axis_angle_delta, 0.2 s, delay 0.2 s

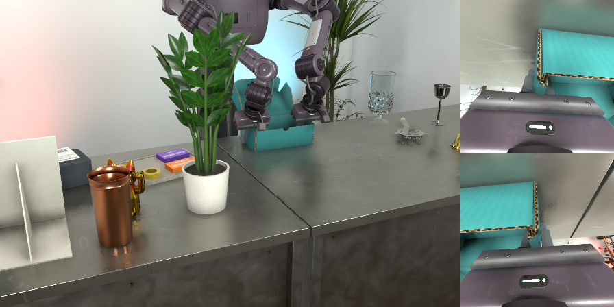R 445 -103 22, -47 3 -88, -4 -100 -1, 13. L 455 103 22, -47 0 -88, -3 -100 1, 13. Base. Camera 1971 -789 603, -87 35 -36, 38 92 -1

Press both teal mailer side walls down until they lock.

right position: -0.4 -0.2 -0.9; rotation: -0.10 0.99 0.13 3.0; gripper: 0.0
left position: -0.4 0.2 -0.8; rotation: 0.13 0.99 -0.10 3.4; gripper: 0.0
base: 0.0 0.0 0.0
